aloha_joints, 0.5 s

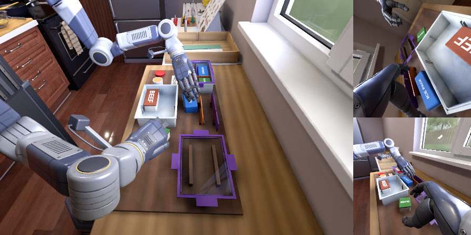R joints 9 16 19 87 57 -106 -44, 423 -153 146, -25 56 -79, 74 64 21, 61, tips 15 9 125, 24 85 125, 6 85 126, -10 40 66, -21 39 60. L joints 19 24 -21 80 43 -77 -90, 548 133 97, 40 5 -92, -10 99 1, 96, tips 15 22 117, 21 -115 119, 4 -116 120, -13 -116 116, -28 -113 96. Torso joints 731. Base. Camera 529 -445 513, -4 70 -71, 100 3 -3
[0.338, 0.419, -0.374, 1.402, 0.744, -1.335, -1.573, 1.00, 0.015, 0.022, 0.117, 0.021, -0.115, 0.119, 0.004, -0.116, 0.120, -0.013, -0.116, 0.116, -0.028, -0.113, 0.096, 0.151, 0.272, 0.324, 1.518, 0.990, -1.844, -0.766, 0.64, 0.015, 0.009, 0.125, 0.024, 0.085, 0.125, 0.006, 0.085, 0.126, -0.010, 0.040, 0.066, -0.021, 0.039, 0.060, 0.731, 0.000, 0.000, 0.000]

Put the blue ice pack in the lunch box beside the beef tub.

[0.336, 0.396, -0.373, 1.334, 0.751, -1.268, -1.633, 1.00, 0.015, 0.022, 0.117, 0.021, -0.115, 0.119, 0.004, -0.116, 0.120, -0.013, -0.116, 0.116, -0.028, -0.113, 0.095, 0.151, 0.272, 0.324, 1.518, 0.990, -1.844, -0.766, 0.63, 0.015, 0.009, 0.125, 0.024, 0.085, 0.125, 0.006, 0.085, 0.126, -0.010, 0.040, 0.066, -0.022, 0.039, 0.059, 0.731, 0.000, 0.000, 0.000]
